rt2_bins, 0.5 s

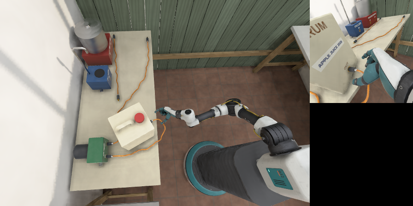R 479 -513 929, 79 15 -59, 19 -98 0, 55, tips 15 -1 124, 15 94 126, 6 44 74, -10 40 66, -21 39 59. Base. Camera 611 -234 2021, -11 -34 -93, -96 28 2

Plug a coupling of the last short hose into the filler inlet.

0 185 131 119 129 122 130 111 128 128 128 128 128 128 128 128 128 128 128 128 128 128 128 128 128 128
